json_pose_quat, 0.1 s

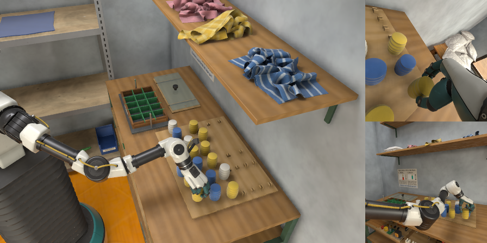R 343 -800 89, 0 0 -100, -8 -100 0, 44, tips 15 15 124, 24 74 125, 6 73 125, -10 40 60, -21 39 54. Base. Camera -306 -1186 1116, 62 44 -65, 59 -81 0
{"arm": {"position": [0.343, -0.800, 0.089], "rotation": [0.000, 0.999, -0.040, 0.001], "gripper": 0.044, "thumb": [0.015, 0.015, 0.124], "index": [0.024, 0.074, 0.125], "middle": [0.006, 0.073, 0.125], "ring": [-0.010, 0.040, 0.060], "little": [-0.021, 0.039, 0.054]}, "base": [0.000, 0.000, 0.000]}

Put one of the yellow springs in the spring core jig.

{"arm": {"position": [0.350, -0.787, 0.130], "rotation": [0.000, 1.000, -0.031, 0.001], "gripper": 0.030, "thumb": [0.016, 0.029, 0.122], "index": [0.023, 0.066, 0.124], "middle": [0.006, 0.067, 0.123], "ring": [-0.010, 0.040, 0.059], "little": [-0.020, 0.039, 0.053]}}
